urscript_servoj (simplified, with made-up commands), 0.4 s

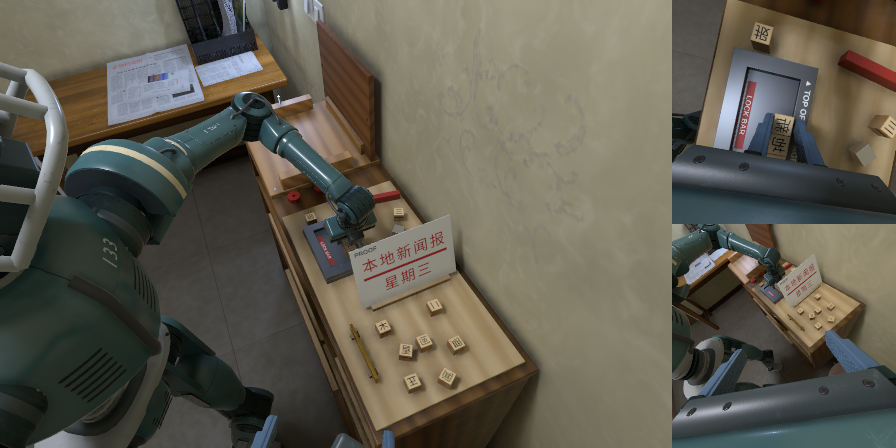R joints 71 42 -41 101 -65 89 -28, 430 -96 1230, -10 76 -64, 99 5 -10, 110. L joints 52 74 -77 105 -116 92 157, 338 453 888, -21 34 -91, 85 53 0, 30. Torso joints 470. Base. Camera 497 -215 1697, -18 65 -74, 98 17 -8
right: servoj([1.2426, 0.7261, -0.7101, 1.7650, -1.1291, 1.5556, -0.4923])
right: rq_move(0)
left: servoj([0.9076, 1.2831, -1.3363, 1.8383, -2.0314, 1.6144, 2.7333])
left: rq_move(186)
set_torso([0.470])
set_base([0.000, 0.000, 0.0000])

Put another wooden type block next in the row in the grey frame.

left: servoj([0.9300, 1.3021, -1.3162, 1.8705, -2.0104, 1.6536, 2.7306])
set_base([0.000, 0.000, 0.0001])
